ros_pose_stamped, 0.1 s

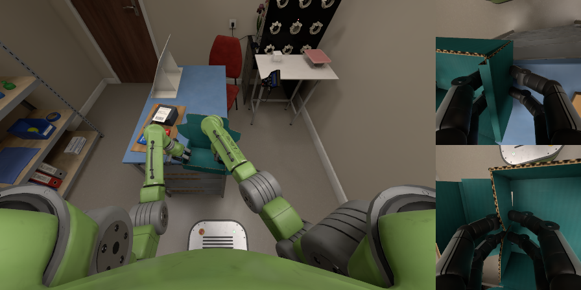R 452 -39 877, -15 -25 -96, 14 95 -27, 0, tips 17 -7 146, 18 6 145, -18 4 144, -18 -9 146. L 470 178 868, 7 -31 -95, 19 94 -29, 3, tips 18 6 144, 18 -13 145, -18 -12 145, -18 7 144. Base. Head 0 57. Camera 100 2 1573, 54 0 -84, 0 -100 0
right_pose: {position: {x: 0.4519, y: -0.0391, z: 0.8774}, orientation: {x: -0.081, y: -0.986, z: 0.133, w: 0.063}}
right_gripper: {position: 0.0000}
right_thumb: {thumb_x: 0.0175, thumb_y: -0.0072, thumb_z: 0.1459}
right_index: {index_x: 0.0184, index_y: 0.0063, index_z: 0.1450}
right_middle: {middle_x: -0.0184, middle_y: 0.0041, middle_z: 0.1442}
right_ring: {ring_x: -0.0184, ring_y: -0.0090, ring_z: 0.1464}
left_pose: {position: {x: 0.4704, y: 0.1780, z: 0.8676}, orientation: {x: 0.089, y: 0.983, z: -0.154, w: 0.051}}
left_gripper: {position: 0.0031}
left_thumb: {thumb_x: 0.0185, thumb_y: 0.0065, thumb_z: 0.1442}
left_index: {index_x: 0.0184, index_y: -0.0126, index_z: 0.1447}
left_middle: {middle_x: -0.0184, middle_y: -0.0123, middle_z: 0.1446}
left_ring: {ring_x: -0.0184, ring_y: 0.0072, ring_z: 0.1444}
base: {forward: 0.0000, left: 0.0000, turn_left: 0.000}
head: {pan: 0.002, tilt: 0.998}

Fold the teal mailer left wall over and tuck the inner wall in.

right_pose: {position: {x: 0.4503, y: -0.0411, z: 0.8701}, orientation: {x: -0.081, y: -0.985, z: 0.135, w: 0.067}}
right_thumb: {thumb_x: 0.0181, thumb_y: 0.0060, thumb_z: 0.1394}
right_index: {index_x: 0.0184, index_y: -0.0105, index_z: 0.1364}
right_middle: {middle_x: -0.0184, middle_y: -0.0116, middle_z: 0.1370}
right_ring: {ring_x: -0.0184, ring_y: 0.0119, ring_z: 0.1370}
left_pose: {position: {x: 0.4712, y: 0.1776, z: 0.8637}, orientation: {x: 0.089, y: 0.982, z: -0.158, w: 0.050}}
left_gripper: {position: 0.0000}
left_thumb: {thumb_x: 0.0187, thumb_y: -0.0206, thumb_z: 0.1256}
left_index: {index_x: 0.0184, index_y: 0.0265, index_z: 0.1175}
left_middle: {middle_x: -0.0184, middle_y: 0.0270, middle_z: 0.1171}
left_ring: {ring_x: -0.0184, ring_y: -0.0322, ring_z: 0.1141}
base: {forward: 0.0000, left: -0.0002, turn_left: 0.000}
